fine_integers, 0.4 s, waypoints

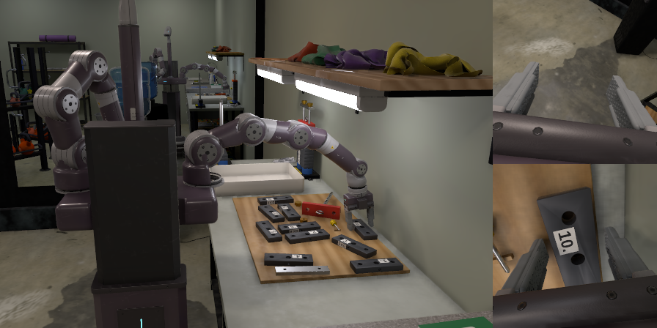R 152 -765 32, 0 -15 -99, -1 -99 15, 70. L 391 181 247, 74 46 -50, 52 -85 -1, 84. Base. Camera -1247 -126 662, 95 -15 -26, -15 -99 0
15202,-76538,3191,29951,-131,-58,6993,39081,18119,24747,-24060,-6738,-13889,8368,0,0,0

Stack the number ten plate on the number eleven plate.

15204,-76423,3318,29938,-133,-49,6993,39055,18164,24754,-24061,-6743,-13887,8368,-9,-12,2
